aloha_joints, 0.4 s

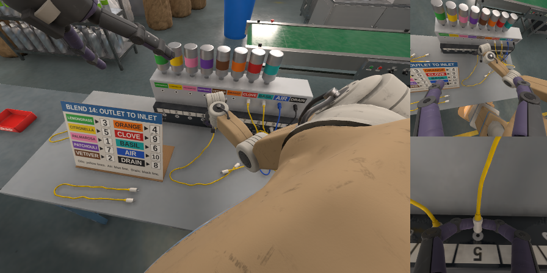R joints 20 11 11 70 22 -78 -70, 432 -493 50, 16 -23 -96, 83 56 0, 10, tips 0 -15 130, 0 12 130. L joints 138 -10 -105 70 -36 42 -120, 365 -166 555, 11 -57 -82, -83 -51 25, 126, tips 0 75 146, 0 -74 147. Torso joints 661. Base. Head -45 52. Camera 68 -56 704, 43 -43 -79, -71 -71 0
[2.413, -0.183, -1.830, 1.226, -0.621, 0.728, -2.091, 1.00, 0.000, 0.075, 0.146, 0.000, -0.074, 0.147, 0.350, 0.194, 0.200, 1.214, 0.389, -1.365, -1.226, 0.08, 0.000, -0.015, 0.130, 0.000, 0.012, 0.130, 0.661, 0.000, 0.000, 0.000, -0.785, 0.909]

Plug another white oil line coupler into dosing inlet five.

[2.413, -0.184, -1.830, 1.224, -0.621, 0.729, -2.091, 1.00, 0.000, 0.075, 0.146, 0.000, -0.074, 0.147, 0.415, 0.211, 0.236, 1.112, 0.352, -1.335, -1.230, 0.00, 0.000, -0.007, 0.126, 0.000, -0.001, 0.122, 0.661, 0.000, 0.000, 0.000, -0.785, 0.909]
